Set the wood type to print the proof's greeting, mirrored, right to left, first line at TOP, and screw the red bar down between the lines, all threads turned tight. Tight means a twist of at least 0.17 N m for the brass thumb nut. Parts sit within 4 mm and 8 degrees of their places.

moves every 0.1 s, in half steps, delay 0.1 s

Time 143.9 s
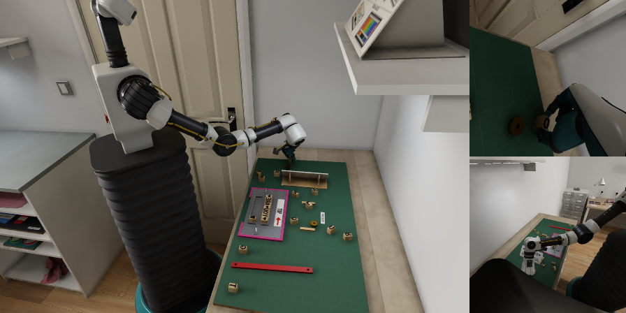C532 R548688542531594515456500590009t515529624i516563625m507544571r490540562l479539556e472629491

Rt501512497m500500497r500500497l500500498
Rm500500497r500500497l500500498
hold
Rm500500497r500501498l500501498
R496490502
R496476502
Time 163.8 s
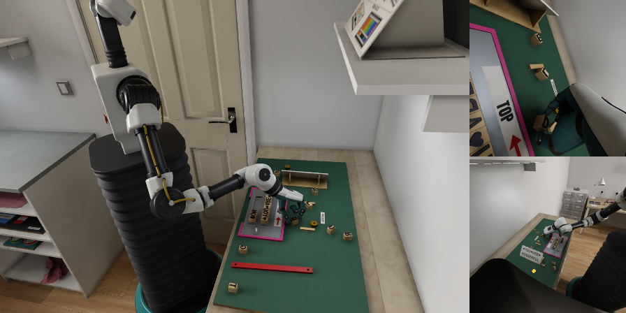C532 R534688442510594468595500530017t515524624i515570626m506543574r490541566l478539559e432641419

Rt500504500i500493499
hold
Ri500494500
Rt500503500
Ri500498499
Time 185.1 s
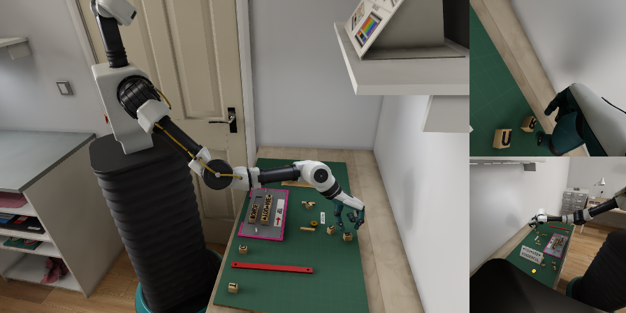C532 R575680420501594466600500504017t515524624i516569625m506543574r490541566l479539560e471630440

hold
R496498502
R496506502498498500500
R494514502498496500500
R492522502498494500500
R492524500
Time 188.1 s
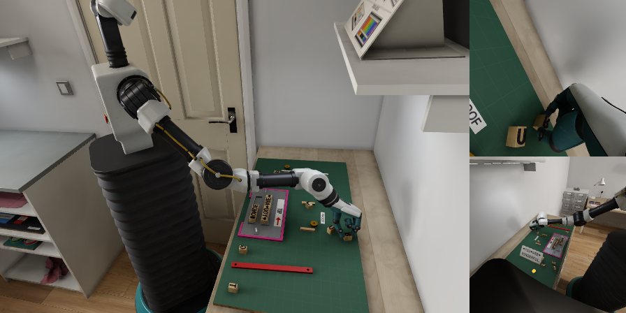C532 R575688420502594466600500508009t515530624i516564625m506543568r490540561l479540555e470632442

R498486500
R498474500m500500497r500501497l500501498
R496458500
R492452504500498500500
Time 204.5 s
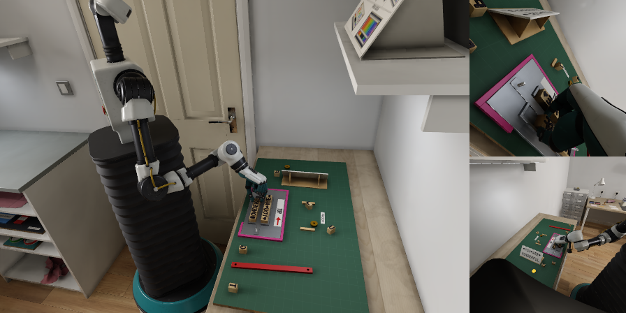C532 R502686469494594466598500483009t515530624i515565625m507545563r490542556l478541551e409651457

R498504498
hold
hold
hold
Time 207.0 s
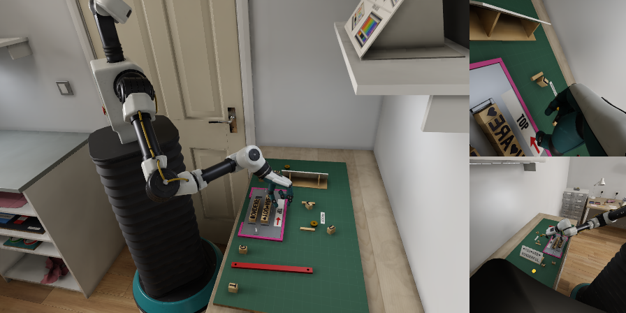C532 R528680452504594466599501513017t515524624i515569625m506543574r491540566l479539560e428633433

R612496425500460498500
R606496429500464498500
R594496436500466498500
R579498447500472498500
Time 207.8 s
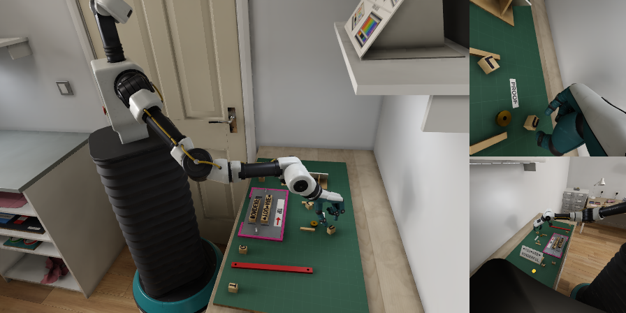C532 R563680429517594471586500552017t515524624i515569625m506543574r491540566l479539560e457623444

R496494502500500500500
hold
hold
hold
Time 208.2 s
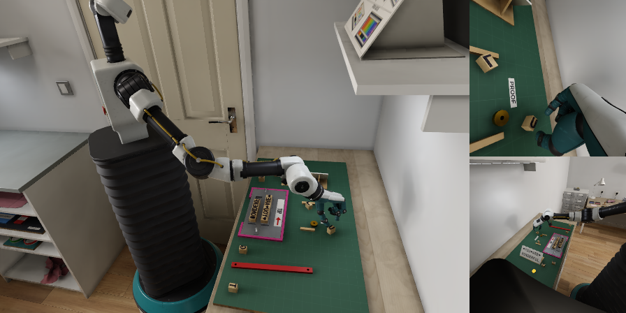C532 R564680429518594471585500552017t515524624i515569625m506543574r491540566l479539560e458622445

R496496502
hold
R496502502
R494510502500498498500
R494518502
R494522502500496500500
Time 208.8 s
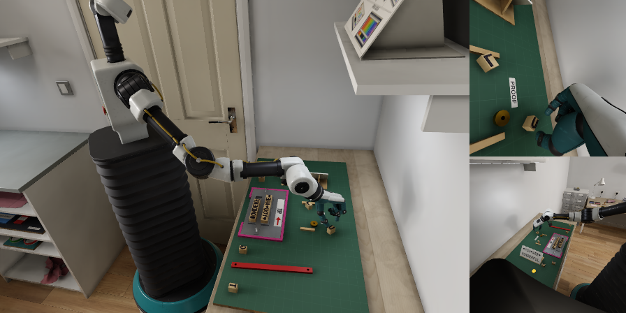C532 R564681429518594471585500553017t515524624i515569625m506543574r491540566l479539560e458623446

R496524502
R496526502
R496518502
hold
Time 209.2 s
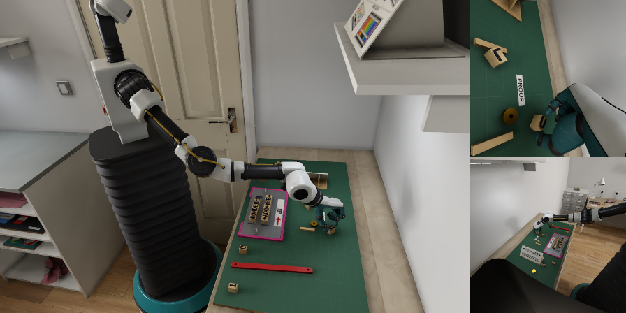C532 R563687429518594472584500554017t515524624i515569625m506543574r491540566l479539560e459623448

hold
hold
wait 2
R494494502
R492494502
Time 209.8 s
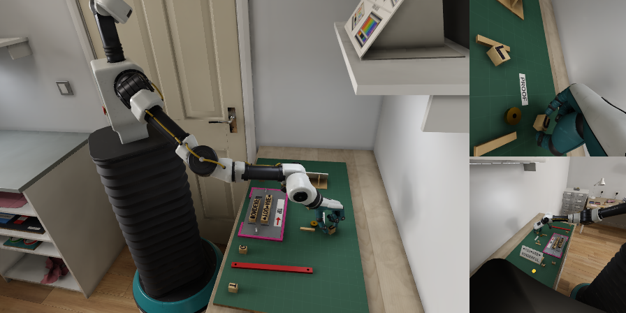C532 R563688429519594472584500554017t515524624i515569625m506543574r491540566l479539560e460623449

hold
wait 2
Rt500504500i500496500
hold
Ri500496500
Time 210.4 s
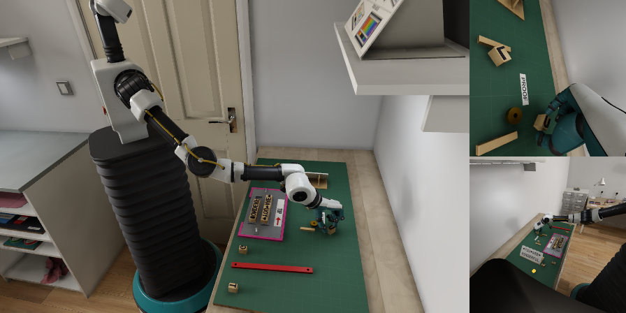C532 R563688429519594472584500554016t515525624i515569625m506543574r491540566l479539560e459624448

Rt500503500i500496500
Rt500503500i500496500
Ri499500500
Ri500497499r500500499
Rt500506499i501492498m500500498r500500497l500501498
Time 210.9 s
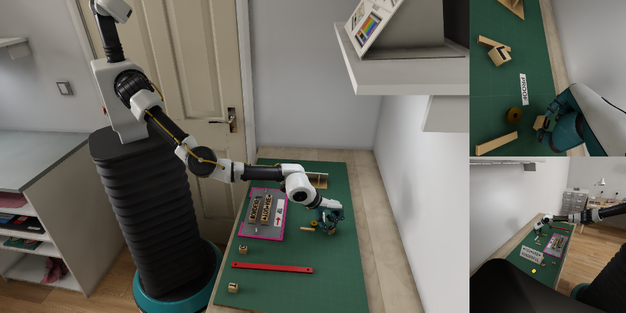C532 R563688429519594472584500554011t515529624i515565626m506543574r491540566l479539560e459624448

Rt501509497i502488496m500500497l501500497
Rt501510497i502489497m500500497r500500497l501501497
Rt501511497i502489497m500500497r500500497l501501497
Rm500500497
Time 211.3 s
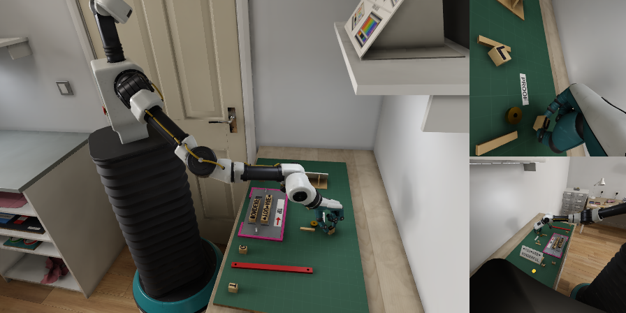C532 R563688429519594472584500554009t515529624i515563625m506543571r491540563l479539557e459624448

Rm500500497r499500497l500500498
Rm500500497r499500497l500500498
hold
Rm500500497r500501497l500501498
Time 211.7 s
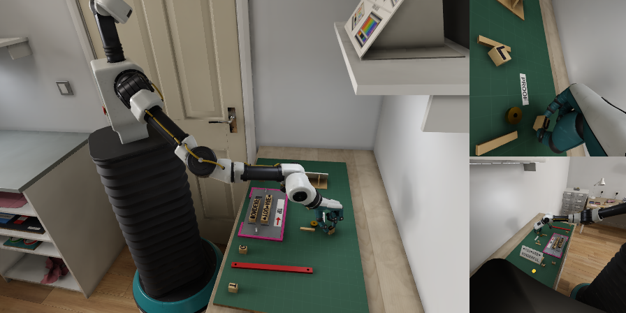C532 R563688429519594472584500554009t515529624i516563625m506544567r490540559l479540554e459624448

R496492502
R496482502
R496470502m500501498r500501499l500501498
R494458504
R489454509500502500500
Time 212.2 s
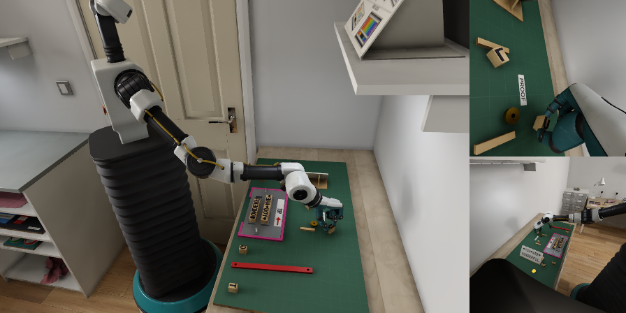C532 R563686429519594472584500554009t515529624i516563625m506544564r490541557l478541552e458624447

R475462520500508500500m500501499r500502499
R458474533500516500500
R433486552500524500500
R418492565500530500500
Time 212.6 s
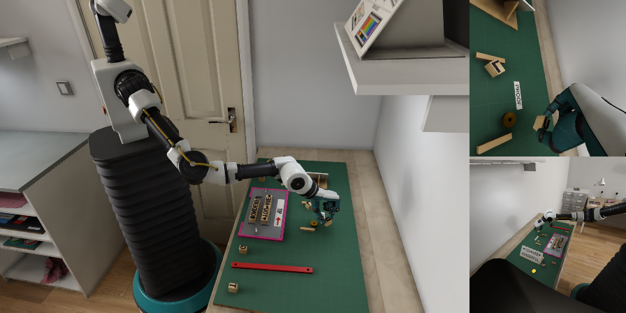C532 R559679432517594470587500550010t515529624i516563625m506545563r490543556l478542551e451624440

R403496580500536500500
R395496587502542500500
R387498591502544500500
R387498591502546500500
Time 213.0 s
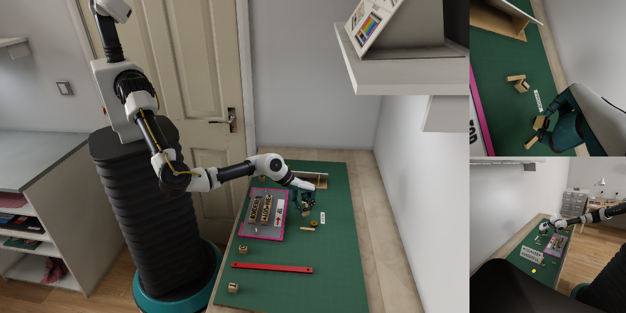C532 R541678445510594467596500529010t515529624i516563625m506545562r490543556l478542551e436628433

R387498591500546500500
R388498593500546500500
R397498584500542502500
R410500576500536502500t502512497i501490497
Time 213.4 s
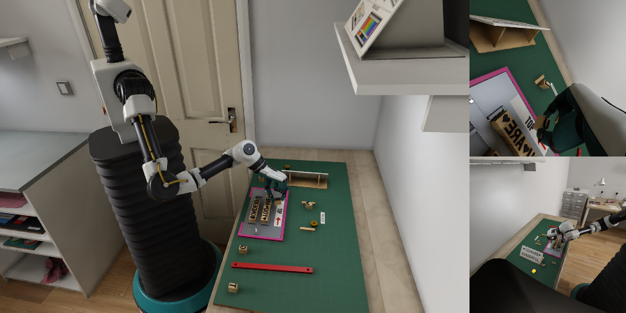C532 R519678462501594465600498500010t515529624i516563625m506545562r490543556l478542551e422642444

R433500556500528502500
R456500539500518502500
R479498519500510502500
R493500508
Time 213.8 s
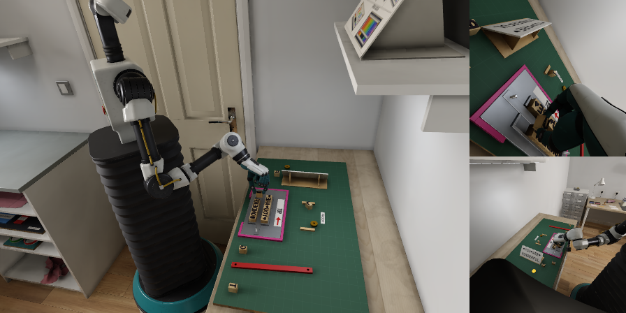C532 R505678473495594466598498480010t516529624i515563625m507545562r490543556l478542551e413653463

hold
hold
hold
hold
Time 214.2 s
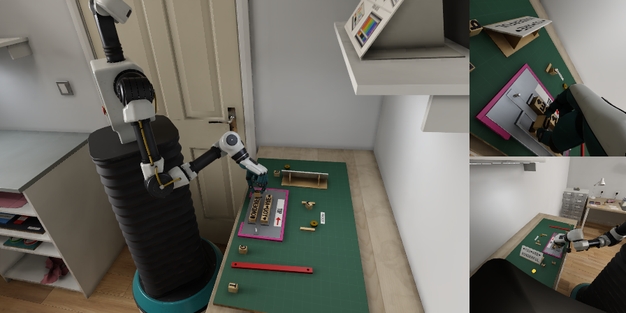C532 R504678474493594466598499478010t516529624i515563625m507545562r490543556l478542551e412653465

hold
R500498504
R502500504
hold
R502498502
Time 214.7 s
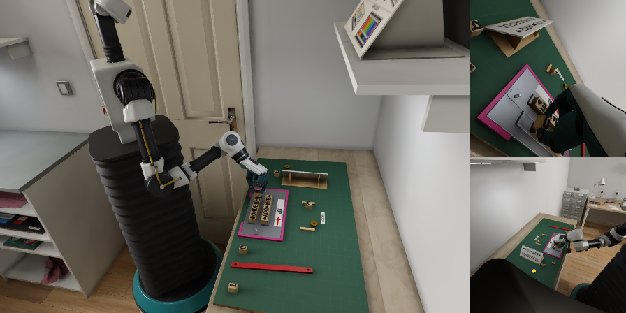C532 R504679474493594466598499479010t516529624i515563625m507545562r490543556l478542551e412654465

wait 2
R500500502
R500510500500500502500
R500520498
R500526498
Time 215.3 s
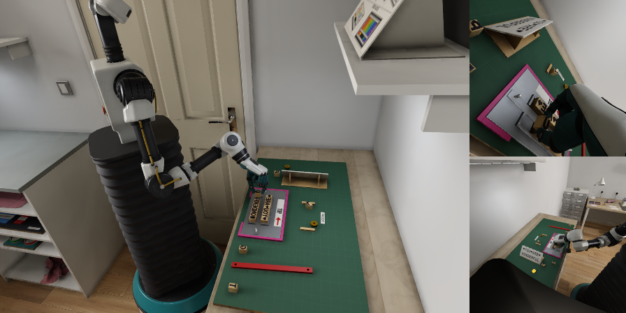C532 R504679474493594466598500479010t516529624i515563625m507545562r490543556l478542551e413654465

R500526500
R500518502
R498510502
R496504502
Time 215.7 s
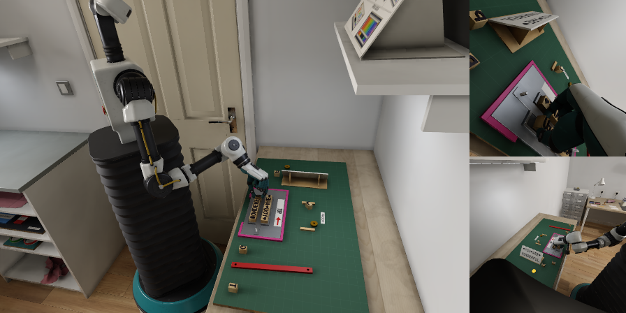C532 R504684473492594466598500478010t516529624i515563625m507545562r490543556l478542551e411654465

R492500502
R492502500
R496504500
R498504498t500510497
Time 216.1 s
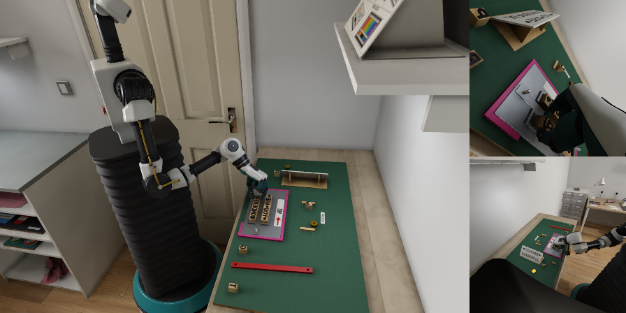C532 R504685474493594467598500479010t516530624i515564625m507545562r490543556l478542551e410654465

hold
hold
hold
Rt500505499i501494499
Rt500501500i500500501
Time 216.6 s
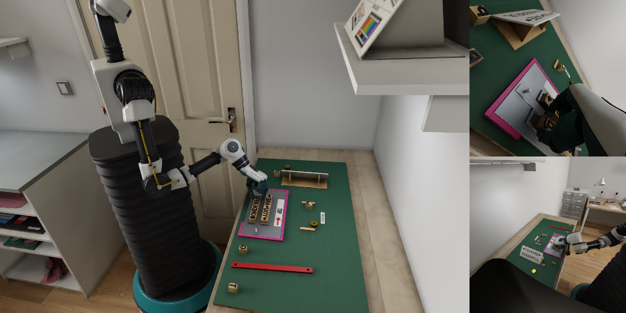C532 R503686473492594467598500478010t516530624i515565625m507545562r490543556l478542551e410654465

Rt500498500i500502500
Rt500496500i500503500
R500498500i500502499
hold
R500496502i500501500m500499504r500499502l500499501
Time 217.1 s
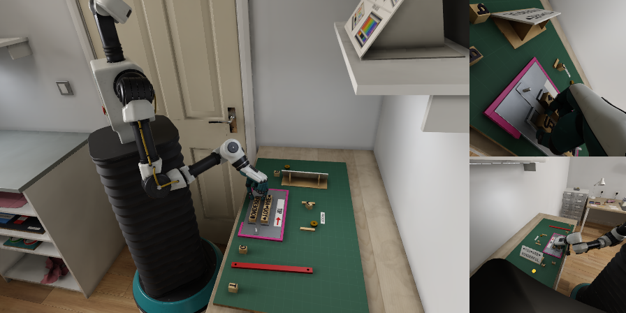C532 R503686473492594466598500478015t515526624i515568625m507545562r490543556l478542551e410654465

Rt500499500i500501500m500499506r500498506l501498505
R500490504t500498500i500501500r500499505l500498504
R500482504i500501500r500499503l501498504
R504472504500502500500m500500502r500498504l500499504
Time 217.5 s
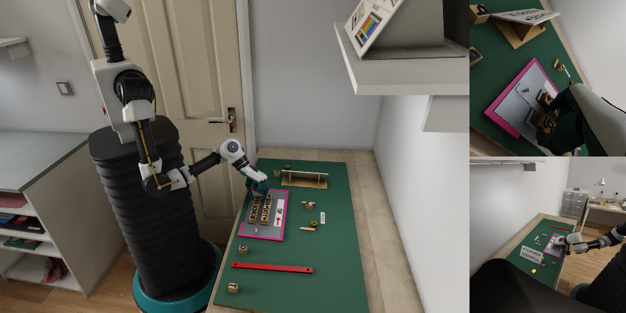C532 R503685473492594467598500478017t515525624i515569625m507544568r490541561l478540555e410654464

R510466501502506500500m500500502
R536468494506520498500m500500502l500500503
R573478479514542495500t500500501m500500502r500500502
R612488467521564491500m500500502
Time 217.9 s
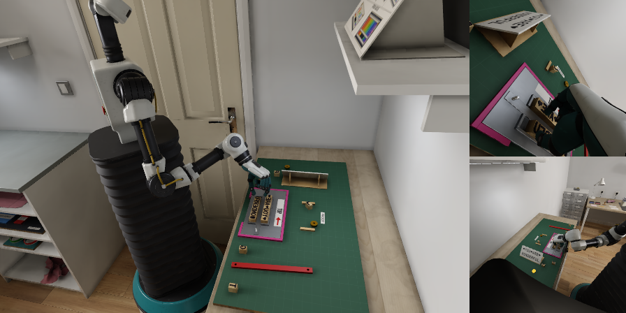C532 R507680472491595470596500470018t515524624i515570625m507544570r490539564l478539559e414653464

R638494459525580484500m500500502r500501501
R642496457523584481500m500500502
R630496462519580479500m500500502
R614496467515570479500
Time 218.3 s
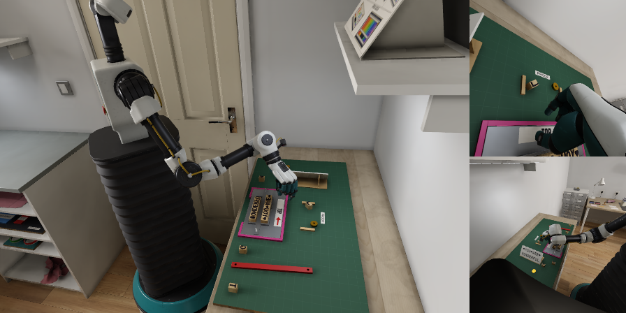C532 R533680465490599491569500427017t515524625i515570625m507544572r490540566l478539559e440647468

R591496474511558481500m500500502
R567496482507542486500
R536496492503524490500
hold
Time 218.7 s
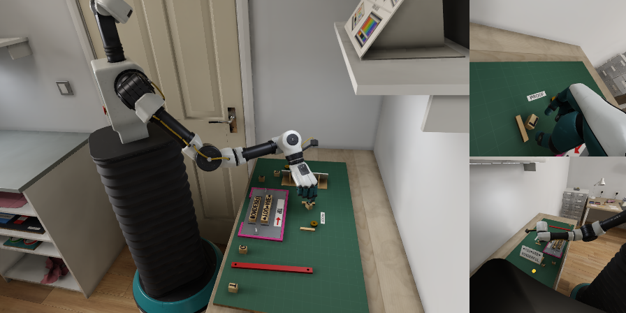C532 R550680461498600500539501408017t515524625i515570625m507544574r490540566l478539559e459637478

hold
hold
hold
hold
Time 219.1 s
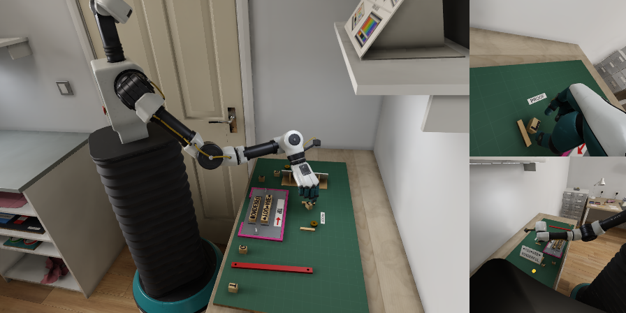C532 R551680461500600500537500407017t515524625i515570625m507544574r490540566l478539559e460636479

R496496500
hold
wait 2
R498504502
R500512502498502500500
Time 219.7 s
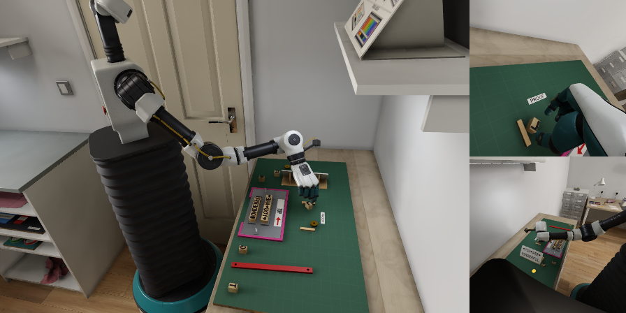C532 R551680461500600500537500407017t515524625i515570625m507544574r490540566l478539559e460636479

R502520504
R502524504
R500526502
R498524500
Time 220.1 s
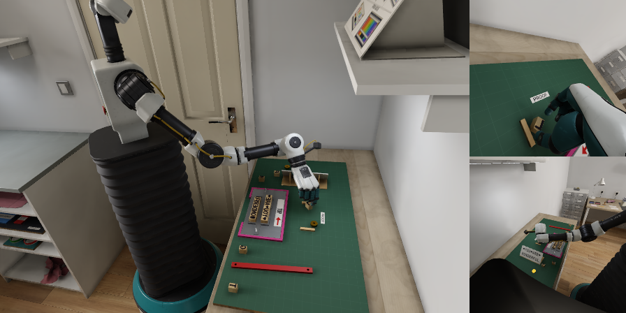C532 R551684461499600499536500407017t515524625i515570625m507544574r490540566l478539559e461635481

R498514500
hold
hold
R496496502
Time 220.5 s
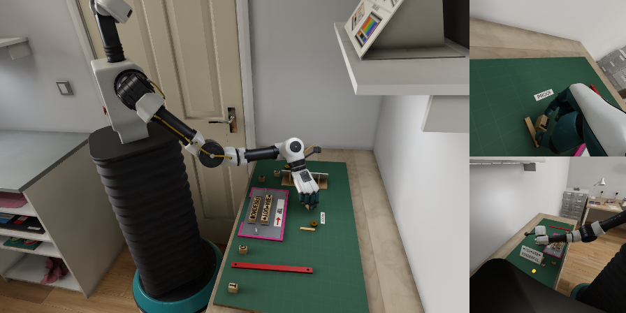C532 R552688461500600499536500407017t515524625i515570625m507544574r490540566l478539559e461635482

hold
Rt500506500i500495500
hold
Rt500506500i500495500
Rt500502500i500499500
Rt500505498i501495498m500500499
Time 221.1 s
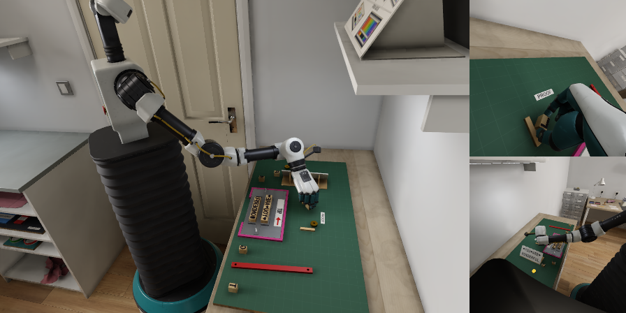C532 R552688461500600499536500407011t515529625i515566626m507544574r490540566l478539559e461635482

Rt500509497i501491497m500500497r500500497l501500498
Rt501511496i502489497
Rt501511497i501490498m500500497l501501497
Rm500500497r500500497
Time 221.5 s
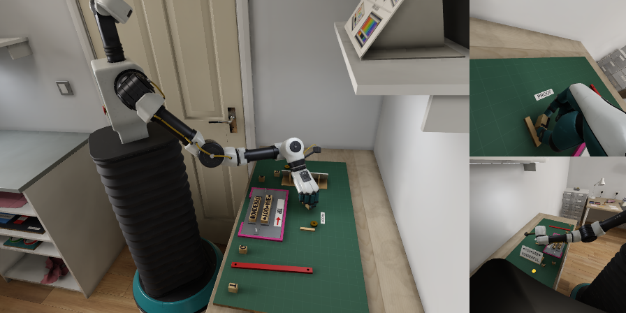C532 R552688461500600499536500407009t515530624i516565625m507544572r491540563l479539557e461635482

Rm500500497l500500498
Rm500500497r500500497l500500498
hold
Rm500500497r499500497l500501498
hold
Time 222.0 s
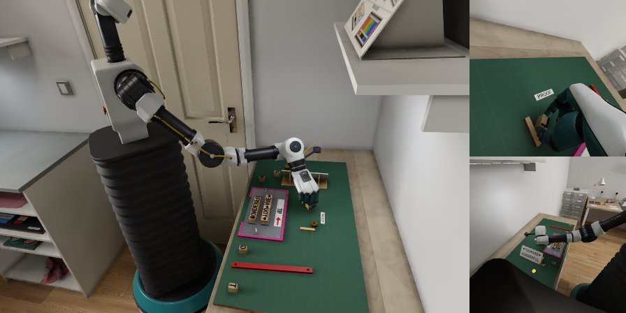C532 R552688461500600499536500407009t515530624i515565625m507544568r491540560l479540554e461635482

R498490500i502490497m500500497r500501498l500501498
R498478500
R494462502500498500500m500501497r500501499l500501498
R488452505500494500500
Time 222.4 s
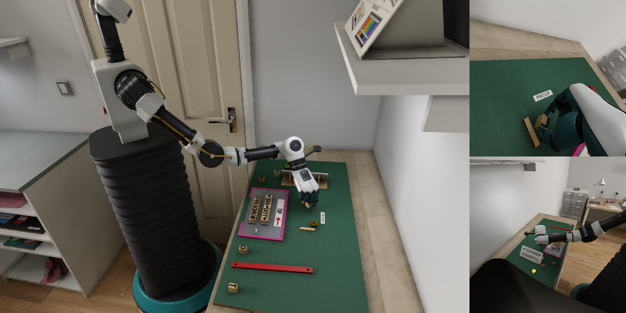C532 R552686461500600499536500407009t515530624i516565625m507544564r490541557l478541552e461635481

R471456510500484500500r499501499
R445470517500470500500
R423484525500458500500
R408492530502448500500r500502499
